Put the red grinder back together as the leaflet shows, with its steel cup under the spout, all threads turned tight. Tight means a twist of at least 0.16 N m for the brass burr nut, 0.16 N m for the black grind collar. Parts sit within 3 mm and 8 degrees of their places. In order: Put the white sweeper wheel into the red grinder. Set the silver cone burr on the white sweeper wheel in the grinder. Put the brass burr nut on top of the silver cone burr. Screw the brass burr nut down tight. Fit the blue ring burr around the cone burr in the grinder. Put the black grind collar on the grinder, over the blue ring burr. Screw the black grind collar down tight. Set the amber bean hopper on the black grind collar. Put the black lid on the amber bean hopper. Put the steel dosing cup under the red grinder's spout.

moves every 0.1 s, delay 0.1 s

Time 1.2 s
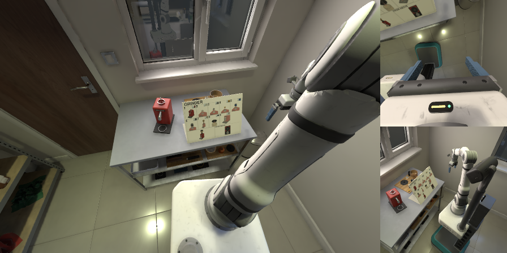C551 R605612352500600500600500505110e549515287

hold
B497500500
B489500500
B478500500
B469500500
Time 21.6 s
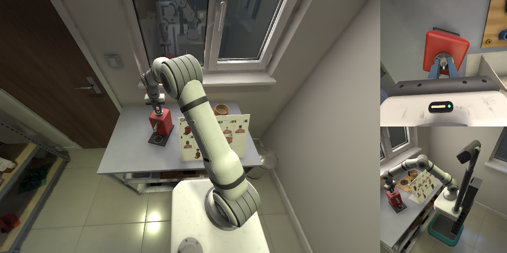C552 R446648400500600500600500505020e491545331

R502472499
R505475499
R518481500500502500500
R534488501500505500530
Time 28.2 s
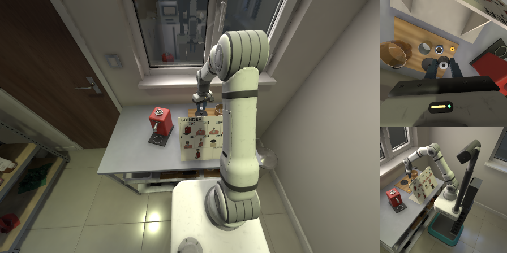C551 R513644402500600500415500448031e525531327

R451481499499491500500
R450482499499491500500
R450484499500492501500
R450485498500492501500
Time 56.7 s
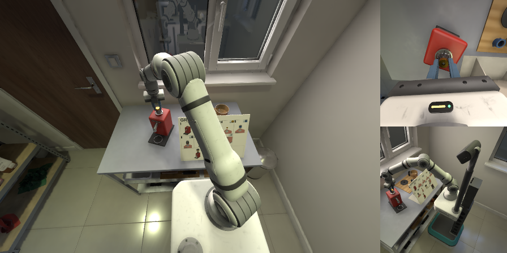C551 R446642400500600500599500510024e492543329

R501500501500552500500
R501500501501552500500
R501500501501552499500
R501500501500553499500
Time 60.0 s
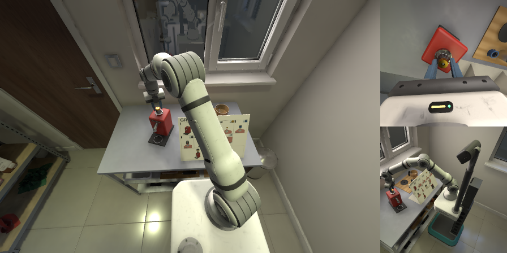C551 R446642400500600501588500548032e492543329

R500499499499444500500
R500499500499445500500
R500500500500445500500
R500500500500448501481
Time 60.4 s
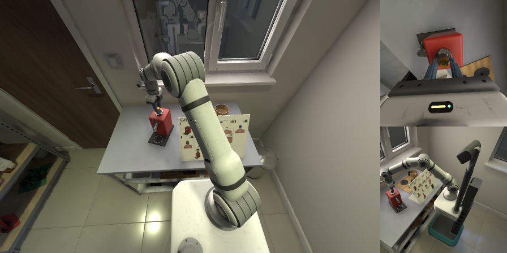C551 R446642400500600500523500597032e492543329

R500500500500466500500
R500500500500490500500
R499500500500519500500
R499500500500542500500
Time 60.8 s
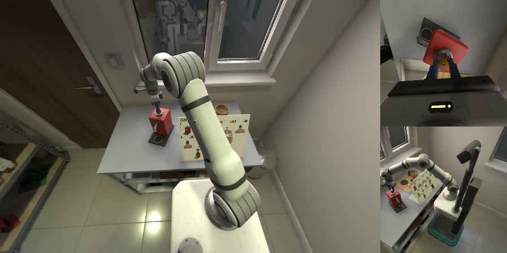C551 R446642400500600500474500597024e492543329

R499500500501551500500
R499500501501553500500
R499500501500553500500
R499500501500554500500
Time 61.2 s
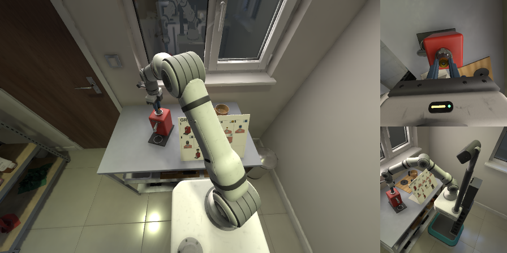C551 R446642400500600500540500591024e492543329

R500500501501554500500
R500500501501553500500
R500500502500553499500
R500500502500554499500
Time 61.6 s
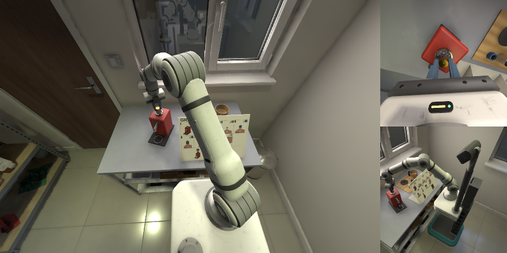C551 R446642400500600500593500536024e492543329

R500500502501554499500
R501500502501553499500
R501500502501553499500
R501500502501554499500
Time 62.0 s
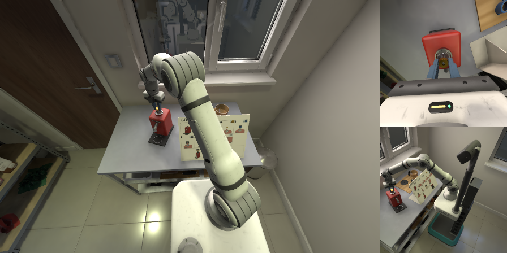C551 R446642400500600500591500459024e492543329

R501500501500554499500
R501500501500553500500
R502500501500553499500
R502500501500552499500
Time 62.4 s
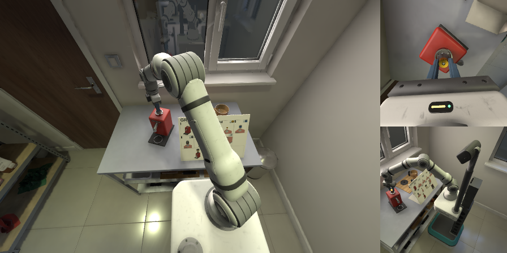C551 R446642400500600500536500407024e492543329

R502500501500544500500
R502499500500533500500
R501499500500522499500
R500499500500514499500
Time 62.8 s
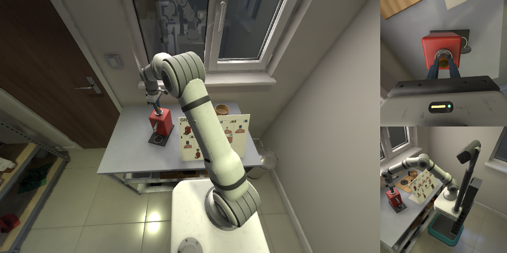C552 R446642400500600500474500404024e492543329

R500499501500507500500
hold
hold
R500499501500510500500
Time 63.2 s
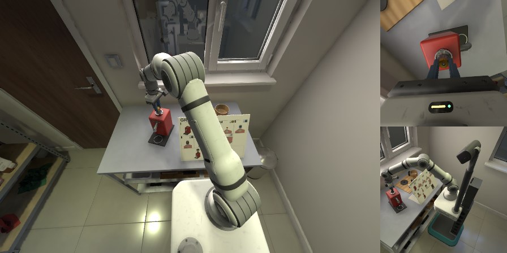C551 R446642400500600499462500407023e492543329

R500499501500517500500
R500499501501516500500
R501500500501512500500
R501500500500507500500
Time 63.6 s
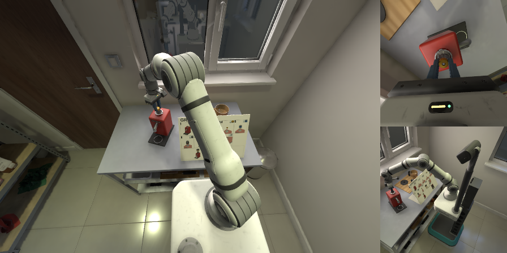C551 R446642400500600499447500415023e492543329

hold
R501500500500502500500
hold
hold
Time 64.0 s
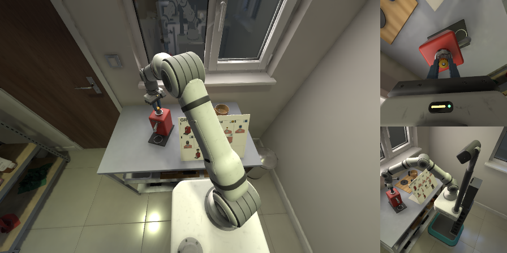C551 R446642400500600500442500418023e492543329

R501499500500501500510
R501499500500501500509
hold
R500500500
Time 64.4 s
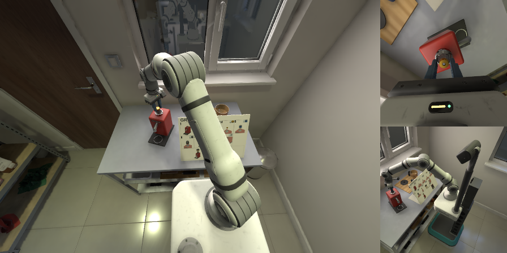C552 R446642400500600500442500419033e492543329

hold
hold
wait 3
R500490500
R503482500
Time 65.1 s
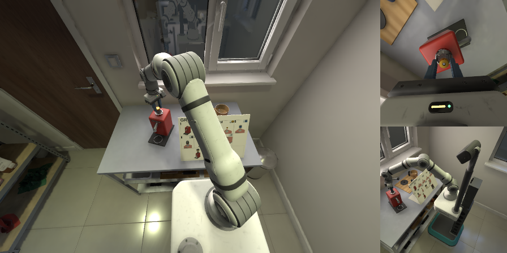C552 R446642400500600500441500419032e492543329

R514481501500498500500
R528487503500495500532
R540495505500487500500
R548503506500479500500
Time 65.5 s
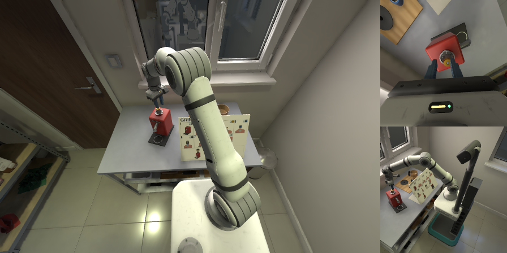C551 R452635401500600500444500417032e496539327

R551509507500473500500
R551513507500470500500
R550517506500469500500
R548519505500469499500
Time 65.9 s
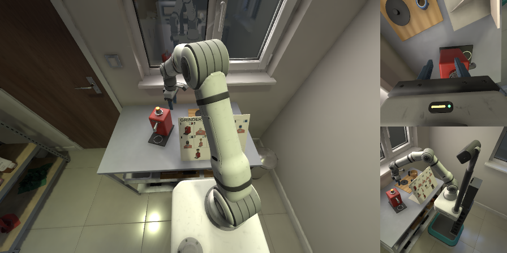C552 R473638404500600500479500402059e506535328

R547521506500469499500
R546524506500469500500
R545528506500469500500
R542530505500469500500
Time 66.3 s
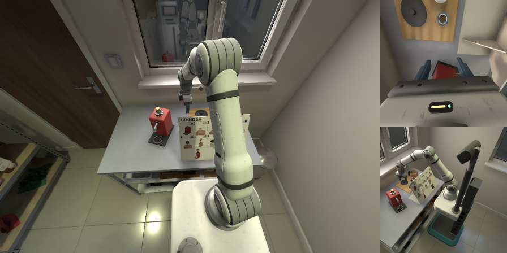C551 R494648406500600500525500403064e515536331

R539533505500469500500
R536537504500470500500
R530542504500475500500
R523544503500481499500
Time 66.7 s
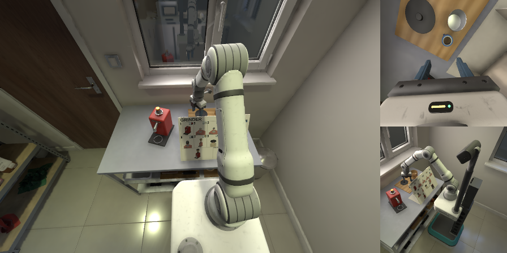C551 R512662408500600500565500424064e522541339

R514542502501489499500
R507536501
R502526500500500500500
R500517500
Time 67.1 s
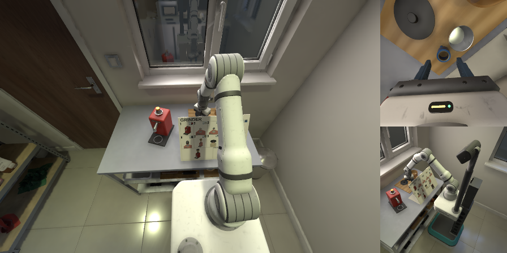C552 R519681409500600500578500438064e524551347

R500509500
R500504500
hold
hold
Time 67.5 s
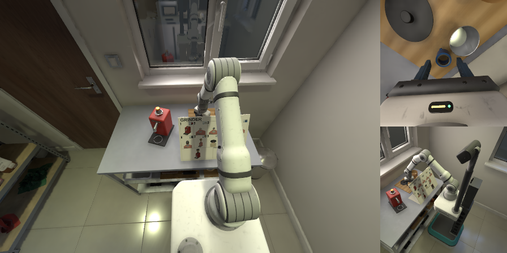C551 R519686409500600500578500437064e524554350

hold
R500504499
R499508499
R499514500
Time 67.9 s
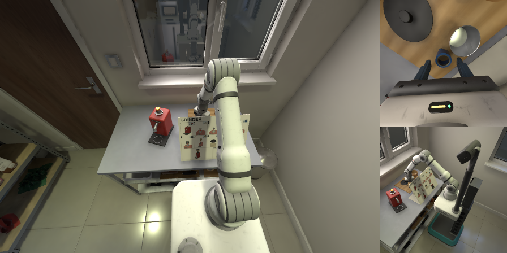C551 R519687409500600500578500437064e524555350

R500516500
R500512500
R500506500500500500474
R500502500
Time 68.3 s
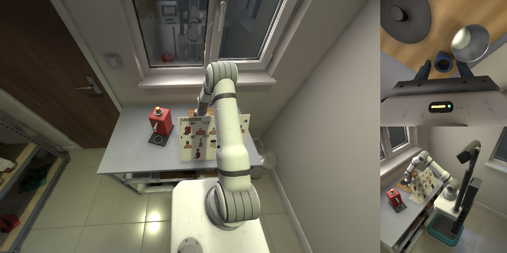C552 R518693409500600500578500437064e523558353

hold
R500501500
hold
hold
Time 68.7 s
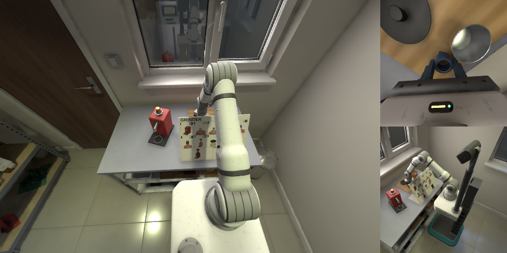C551 R519693409500600500578500437043e523559353

hold
R500500500500500500493
R500500500500500500504
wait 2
R500489499
R499476499500499500500
R496462499500496500500
R491454498500491500500
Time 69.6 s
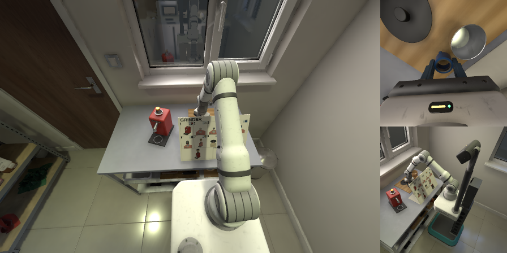C552 R518688409500600500578500438043e524556351

R485451498500482500500
R480452497500474500500
R476454496500471500500
R471457496499470500500
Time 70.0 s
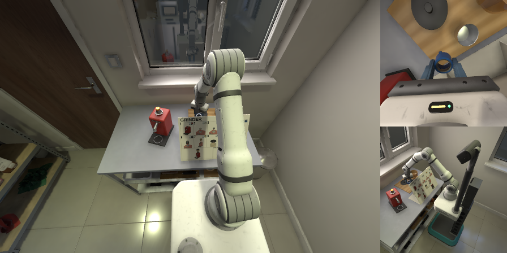C551 R512668408500600501591500459043e521544341

R467459496499469500500
R465462496500469500500
R463464495500470500500
R461467494500470500500
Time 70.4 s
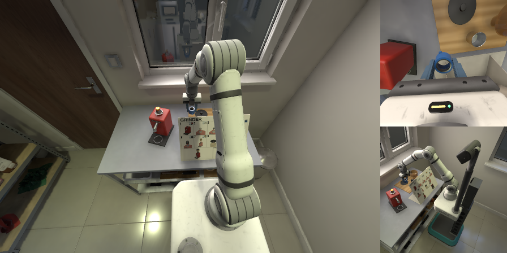C552 R499650406501600500600499505043e516536332

R458470494500469501500
R457471494499469501500
R455473495499470500500
R454476495500470500500
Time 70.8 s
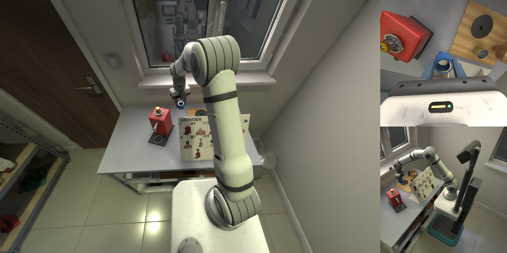C551 R481636404500600500587500549043e510533327

R453480494500471500500
R453482493500474501500
R453488494500482501500
R457495495500491500500
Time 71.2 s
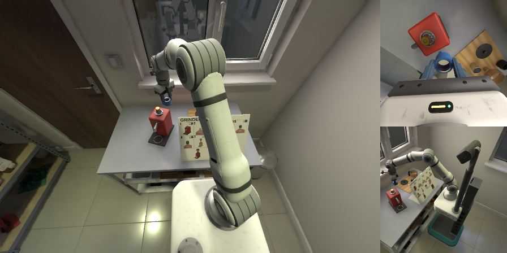C551 R460627402500600500559500581043e501535325

R470506496500496500500
R484514498
R494516499
R498514500
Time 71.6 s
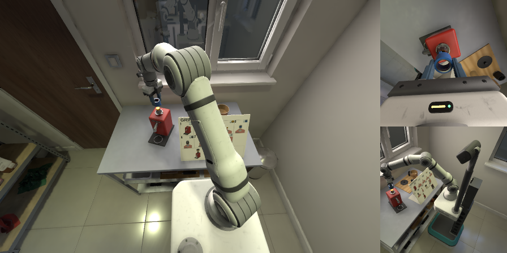C551 R447629400500600500551500586043e494539326

R500509500
R501504500
R501501500
hold
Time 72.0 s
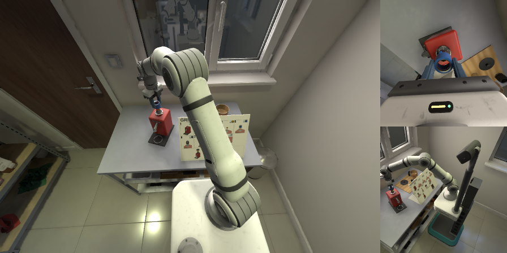C552 R446633400500600500551500586043e493540327

R500500500
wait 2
R500502499
R500505499500501500500
R499510500
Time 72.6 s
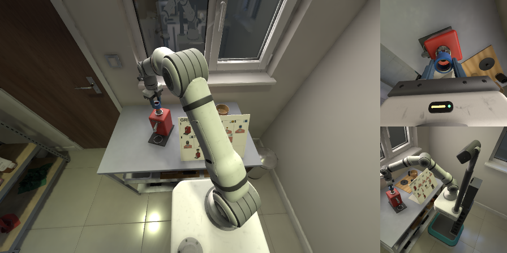C552 R446634400500600500551500586043e493540327

R499514500
R500517500
R500517500
R500512500
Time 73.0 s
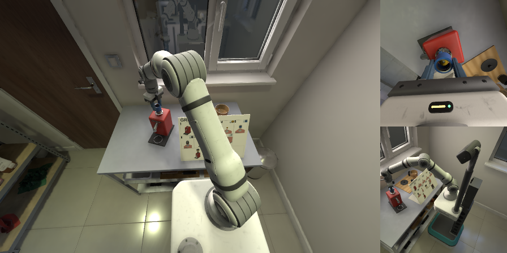C552 R446640400500600500552500586043e492542328

R500506500
hold
hold
hold
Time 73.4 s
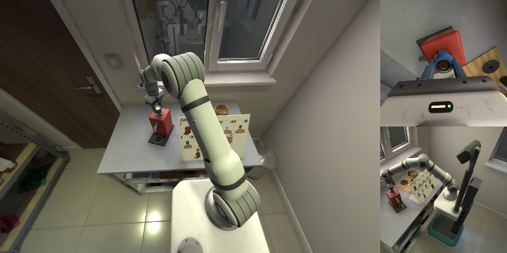C552 R446643400500600500552500586043e492543329

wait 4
R500500499
R500501499500499500500
R500502499
R500504500
R500505500
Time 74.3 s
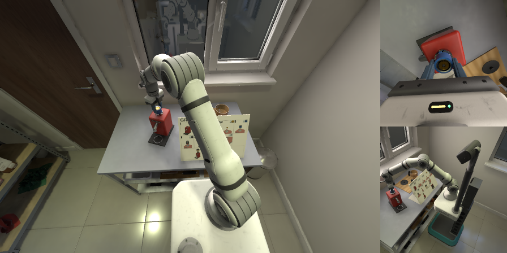C552 R446644400500600500551500586043e492543329

R501505500
R501504500
hold
hold
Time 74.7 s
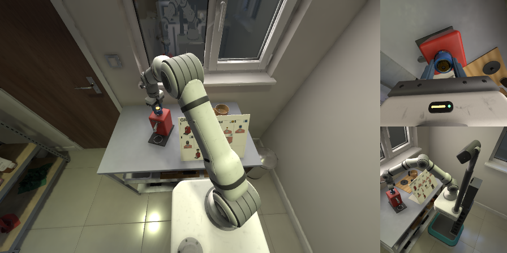C552 R446646400500600500551500586043e491544330

R500501499500500500511
hold
hold
hold
hold
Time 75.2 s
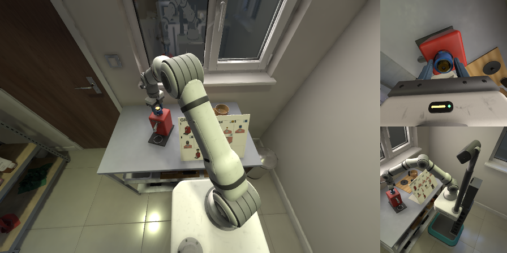C552 R446647400500600500551500586054e491544330

R500499500
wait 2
R500488500
R501477500
R505474501
R511478504
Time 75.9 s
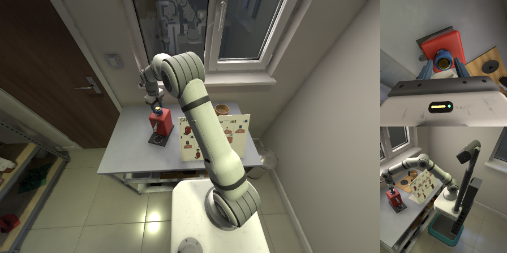C552 R446642400500600500551500586054e492543329

R525484512500501500500
R539490518500503500526
R548496521500507500500
R551500522500510500500
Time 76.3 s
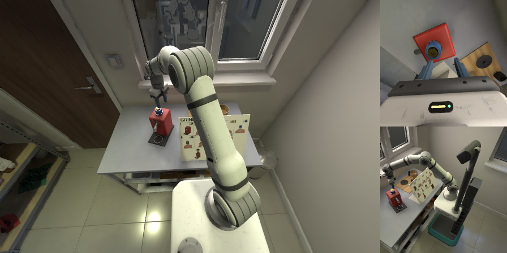C551 R456634405500600500553500585055e498539329

R551502522500512500500
R551503522500513500500
R551505522500514500500
R550507522500514499500
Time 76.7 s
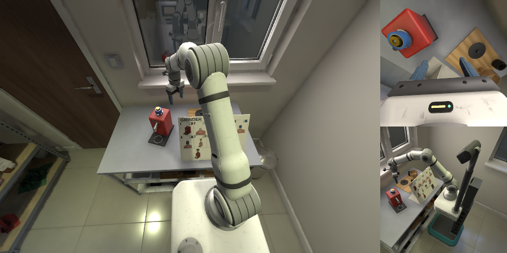C551 R479635414499600500567500575080e508539333

R550508522500514499500
R550509522500514500500
R550510522500514500500
R550511522500514499500
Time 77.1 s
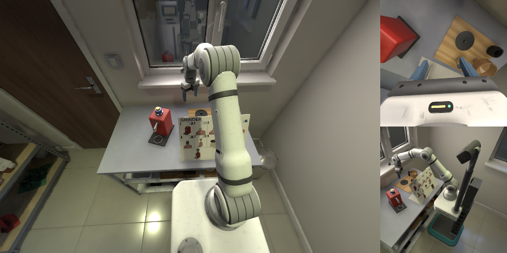C552 R501638424499600500581501559080e518542339

R550512522501514499500
R549514521501514500500
R549515521500514500500
R548516522500514500500
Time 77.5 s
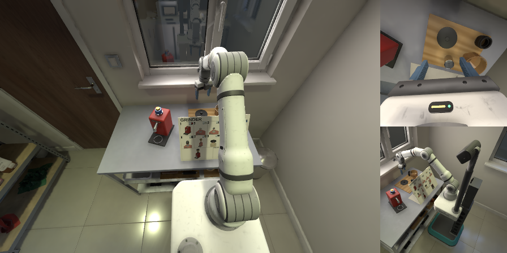C551 R523644433500600500592500540080e527549346

R548519522500514499500
R547521521501514499500
R546523520501513500500
R544526519500512500500
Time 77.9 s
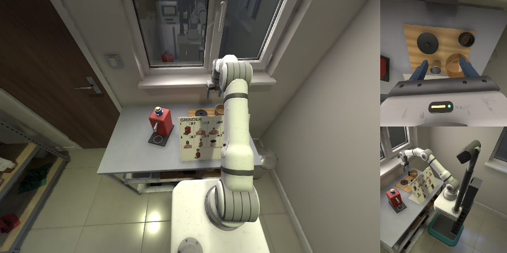C552 R544652442500600500598500520080e538561354

R541532518500509500500
R536537516500506500500
R525538511
R513537506501501499500
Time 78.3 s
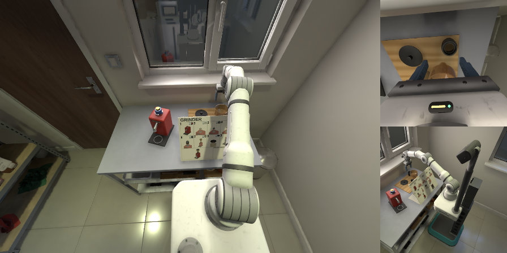C552 R562666450499600500600501506080e547579362

R505529503
R501519501
R500509500
R499504500
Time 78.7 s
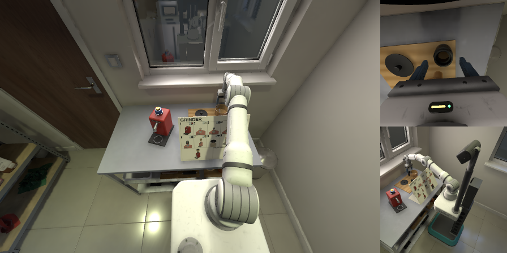C552 R565679451500600500600500505080e549589364

R499501500
R500501500
hold
hold
